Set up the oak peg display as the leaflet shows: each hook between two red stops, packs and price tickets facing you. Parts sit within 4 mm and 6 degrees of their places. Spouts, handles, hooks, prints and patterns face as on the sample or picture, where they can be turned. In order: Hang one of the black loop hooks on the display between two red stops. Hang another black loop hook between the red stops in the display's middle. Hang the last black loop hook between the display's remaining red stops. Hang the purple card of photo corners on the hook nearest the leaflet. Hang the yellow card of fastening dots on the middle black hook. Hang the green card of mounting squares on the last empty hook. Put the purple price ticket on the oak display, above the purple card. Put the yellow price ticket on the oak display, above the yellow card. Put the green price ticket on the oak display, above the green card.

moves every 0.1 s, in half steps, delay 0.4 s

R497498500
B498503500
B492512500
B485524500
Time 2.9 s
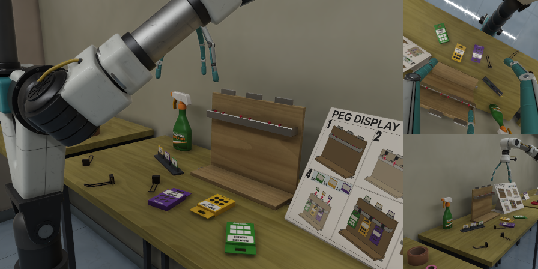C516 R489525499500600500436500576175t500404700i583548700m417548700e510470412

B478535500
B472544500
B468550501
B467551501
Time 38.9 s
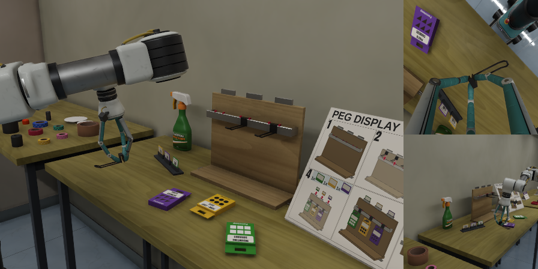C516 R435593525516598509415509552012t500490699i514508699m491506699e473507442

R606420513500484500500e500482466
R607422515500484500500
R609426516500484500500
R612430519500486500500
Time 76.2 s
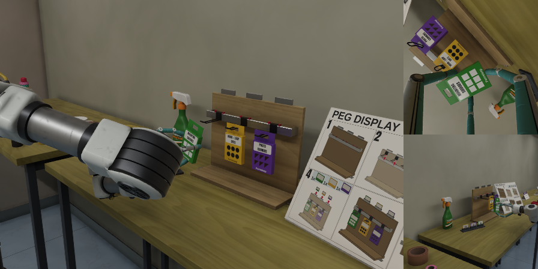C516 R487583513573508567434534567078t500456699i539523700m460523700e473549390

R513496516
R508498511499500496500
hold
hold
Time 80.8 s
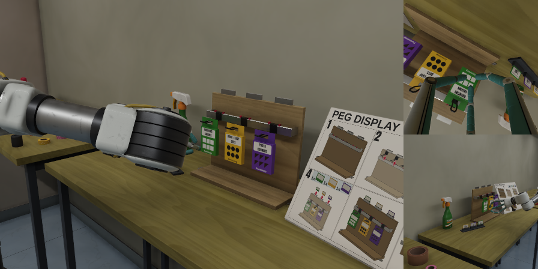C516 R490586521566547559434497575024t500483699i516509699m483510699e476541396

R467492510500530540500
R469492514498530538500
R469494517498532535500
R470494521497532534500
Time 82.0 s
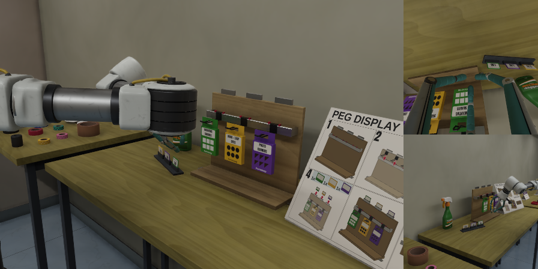C516 R475587526542586529497470595025t500481700i516509700m483509700e479531423

R450508544496542524500
R446510545497542523500
R442512546497542523500
R437512545497544520500
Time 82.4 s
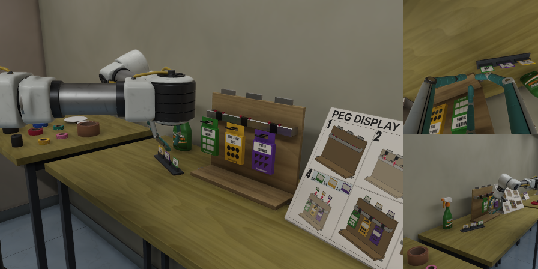C516 R468588531533593518523474594025t500481700i516509700m483509700e477530436

R436514543498544518500
R435516545500544520500e477512559
R437518542501544518500
R442518541501542518500
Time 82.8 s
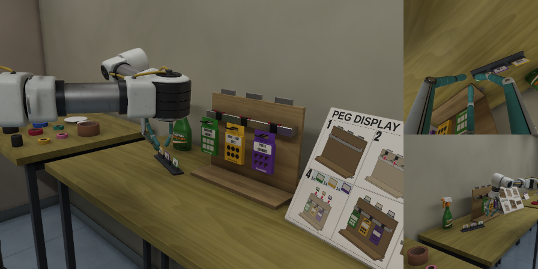C516 R460590537524597510546480587025t500481700i516509700m483509700e475531446

R446516536500542517500
R455512534498538516500
R460510528500534514500
R469508522500528511500
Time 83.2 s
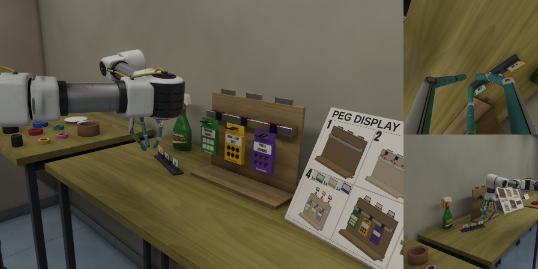C516 R449593544515599504568487572025t500481700i516509700m483509700e471533457

R476506518499522510500
R480504514499516507500
R486502511500512506500
hold
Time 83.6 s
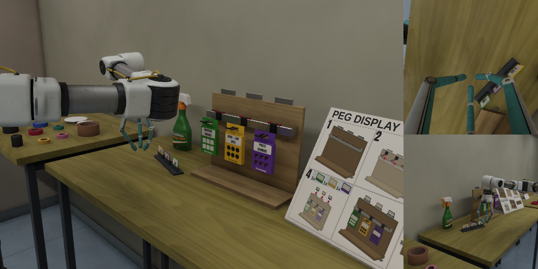C516 R441596550506600501584495554025t500481700i516509700m483509700e467536464

hold
hold
hold
hold
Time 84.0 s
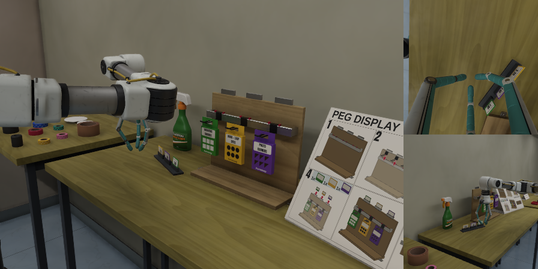C516 R437597553501600500590500544025t500481700i516509700m483509700e466538467

R497500500
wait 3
B501500500
B509498500
B523495500
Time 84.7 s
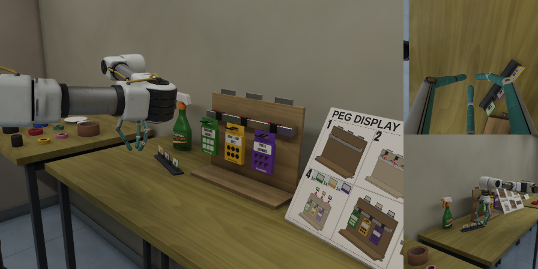C516 R437597553500600500590500543025t500481700i516509700m483509700e466538467

B538491501
B547488501
B550487500
B547488500
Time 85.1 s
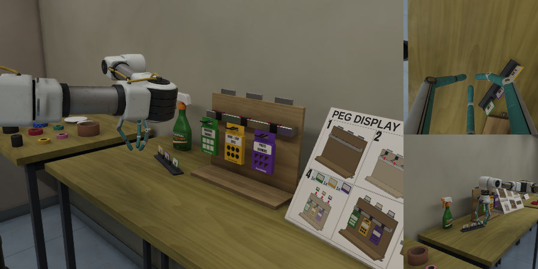C516 R438597554501600500590499544025t500481700i516509700m483509700e467538467

B537491501
B521495501
hold
hold
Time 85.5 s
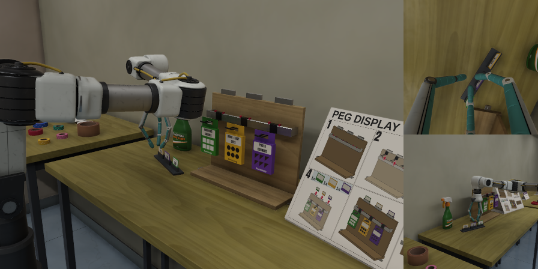C516 R458598564500600500590500544025t500481700i516509700m483509700e484538476

hold
hold
hold
hold
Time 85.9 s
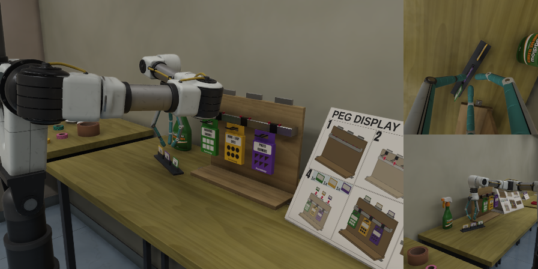C516 R464597567500600500590500544025t500481700i516509700m483509700e494538482

hold
hold
hold
hold
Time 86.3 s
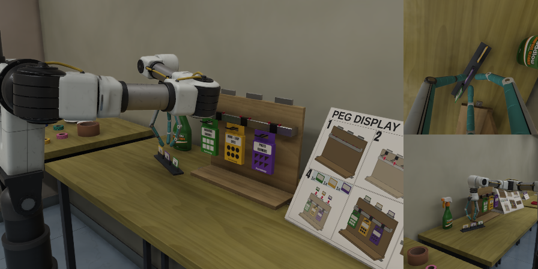C516 R464597567500600500590500544025t500481700i516509700m483509700e493538481

R497514497
R499530496500502500500
R500548494
R499552496t500504500i497498500m503499500
R499542499t500506500i495497500m505497500
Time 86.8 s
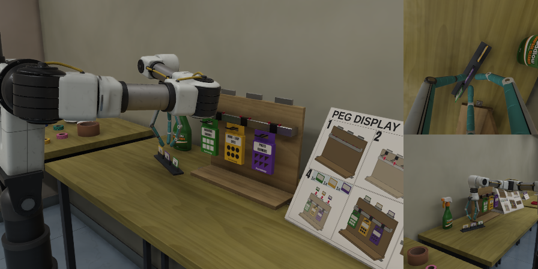C516 R465597567500600500590500544025t500481700i516509700m483509700e494538481

R497526500t500506500i495497500
R497510500t500506500i495497500m505497500
Rt500506500i495497500m505497500
R497500500t500506500i495497500m505497500
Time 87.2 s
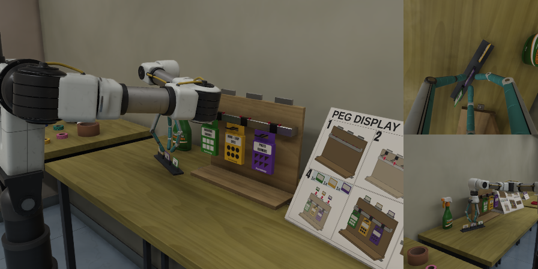C516 R465605566500600500590500543021t500483700i515508700m485509700e494543480

Rt500506500i495497500m505497500
Rt500501499i499499499m505497499
Rm506496499
Rt500507497i493495497m505496497
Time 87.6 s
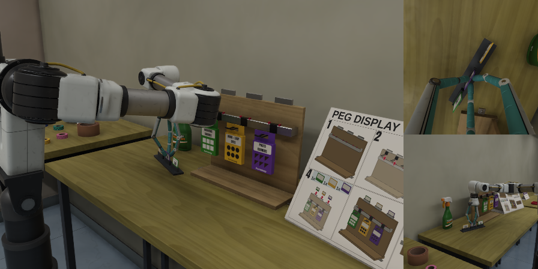C516 R465607566500600500590500543008t500491700i509505700m490505700e494544480

Rm503497498
R497486500
R497466500i495495498
R500434497501498496500m504496498
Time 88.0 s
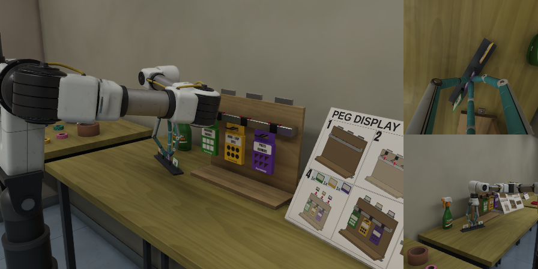C516 R465608566500600500590500543003t500491700i507504700m495504700e494544480

R504406490504496493500
R513386479506494489500e517432480
R527378468509492486500e524404462
R539378462509492486500e527402448
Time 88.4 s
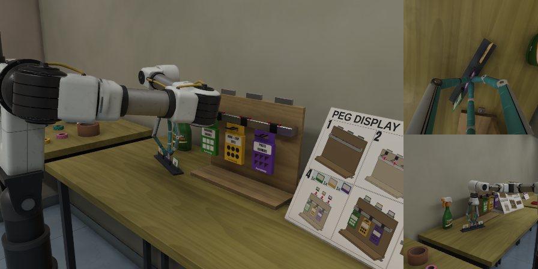C516 R465605566500600500590500543001t500493700i505504700m494504700e494542480

R551380458510492487500e526414441
R560384458509492489500e520414438
R565388458506492489500e518414429
R570392457506492489500i496494498m503496498e515426429
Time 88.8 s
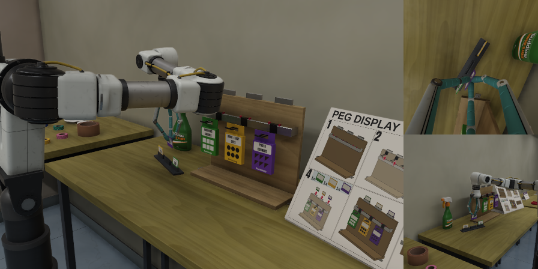C516 R469586563507600505588492546001t500493700i505504700m494504699e497528475

R574396455504492490500e512442432
R581400454504492490500e511452431
R585404453503492492500e505442428
R585408450504492493500e504448426
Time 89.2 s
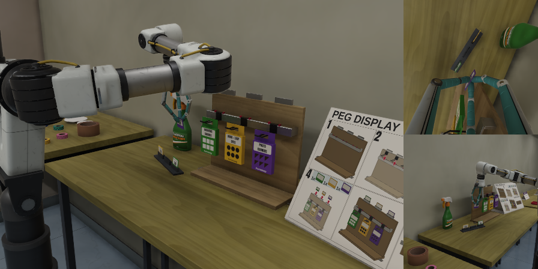C516 R478569557512599510586485549001t500493700i505504700m494504699e500517466

R588412447503492494500e502458434
R592416446501492496500
R597422444499492496500e498468443
R598426443497492497500e493462445
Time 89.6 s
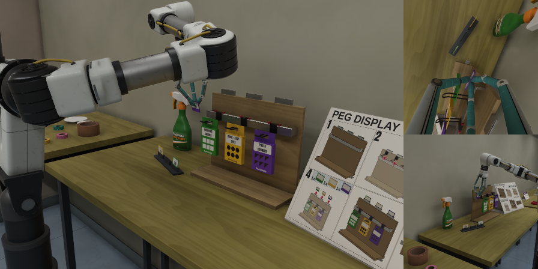C516 R494551549517598514582478553001t500493700i505504700m494504699e502504452

R598430440497492500500m502495499e493466453
R601434437496492501500e495476463
R602442436493492504500e490470470
R607448435491492506500e487466481
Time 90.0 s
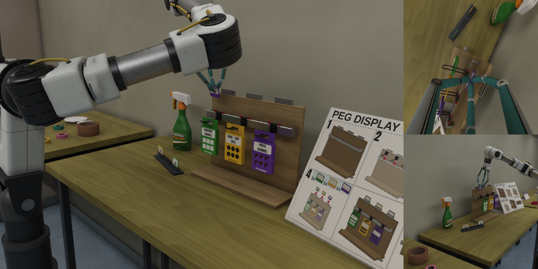C516 R511537540519597515579476557001t500493700i505504700m494504699e502498442

R608454433490492507500e483460491
R607464432489492508500e484466507
R605476433487492510500e483466522
R597494439489492511500e488480534
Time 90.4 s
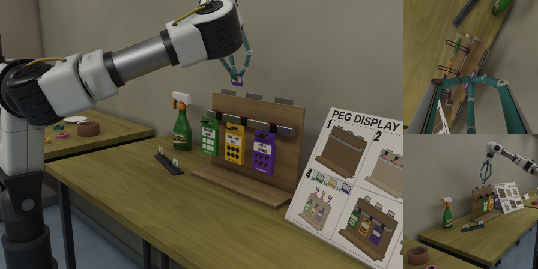C516 R526528530517598514576478561001t500493700i505504700m494504700e501494438

R584510446489492511500e495498544
R566526455489494511500e500512545
R544538471489496508500
R526540483490496507500
